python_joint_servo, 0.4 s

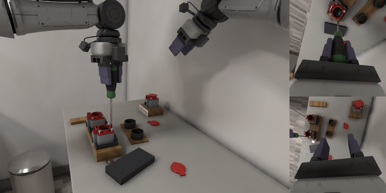R joints -19 37 -16 132 50 -62 -34, 293 -176 346, 29 60 -74, 91 -42 1, 50. L joints -33 -2 -44 120 -20 -96 105, 111 -10 257, -2 -5 -100, 93 -36 0, 29. Torso joints 691. Base. Camera -353 -271 372, 91 30 -30, 33 -94 4
right.servo_j([-0.336, 0.653, -0.276, 2.303, 0.868, -1.090, -0.593])
right.gripper.move(0.050)
left.servo_j([-0.569, -0.035, -0.768, 2.102, -0.352, -1.671, 1.833])
left.gripper.move(0.029)
torso.move(0.691)
base.move(0.000, 0.000, 0.000)

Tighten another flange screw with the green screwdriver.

right.servo_j([-0.337, 0.653, -0.276, 2.302, 0.868, -1.089, -0.593])
left.servo_j([-0.666, -0.122, -0.696, 2.106, -0.458, -1.571, 2.431])
left.gripper.move(0.000)
